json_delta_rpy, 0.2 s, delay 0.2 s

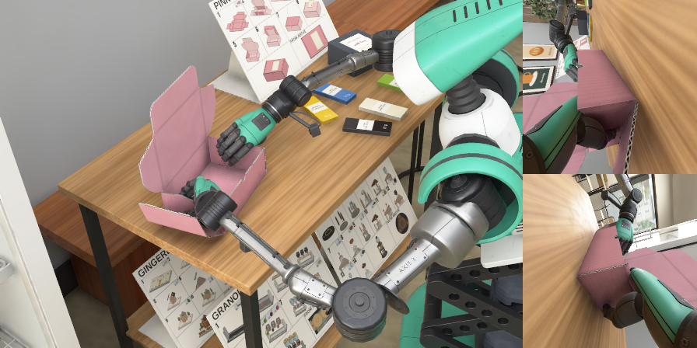R 663 -29 25, 63 13 -76, 18 93 31, 10, tips 13 36 122, 21 60 124, 4 62 124, -12 65 121, -29 68 110. L 706 172 23, 75 -16 -65, 18 98 -3, 0, tips 12 -40 124, 21 -53 125, 4 -52 125, -13 -51 121, -27 -52 109. Base. Camera 213 1254 1040, 22 -75 -62, -97 -24 -6

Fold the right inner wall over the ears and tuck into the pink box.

{"right": {"position": {"x": -0.1, "y": 0.4, "z": -1.0}, "grip": 0.00, "index": {"index_x": 0.0, "index_y": 1.9, "index_z": 0.5}}}
